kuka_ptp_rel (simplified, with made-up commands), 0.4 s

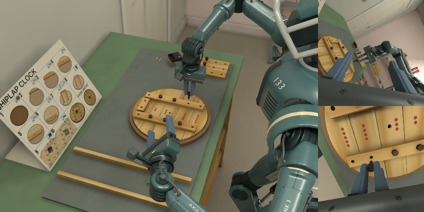R joints 101 46 -110 115 -88 76 -17, 408 -177 109, 0 0 -100, 100 -9 0, 13. L joints 26 71 -31 112 -20 45 -36, 435 182 268, 26 -97 0, -62 -16 77, 73. Torso joints 414. Base. Camera 244 915 1054, 19 -71 -68, -97 -24 -1

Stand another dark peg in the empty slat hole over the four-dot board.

R: PTP_REL {A1 -1.65, A2 -0.19, A3 -0.75, A4 -0.41, A5 -1.76, A6 -1.34, A7 0.14}
R: GRIP(0.0)
